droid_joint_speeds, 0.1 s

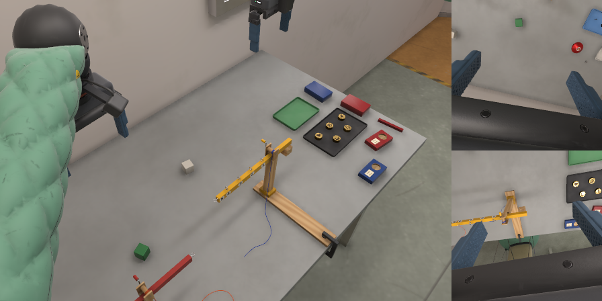R joints 137 41 -119 86 -57 98 -142, 794 -294 443, 0 0 -100, 0 -100 0, 110. L joints 137 35 -117 85 -54 97 -137, 790 214 463, 0 0 -100, 0 100 0, 110. Torso joints 514. Camera 338 392 939, 44 -50 -74, -76 -66 0

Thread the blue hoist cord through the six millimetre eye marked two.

[0.00, 0.01, 0.00, 0.01, 0.00, 0.00, 0.01, 0.36, -0.01, -0.01, 0.00, -0.01, 0.01, 0.01, 0.01, 0.00, 0.000]
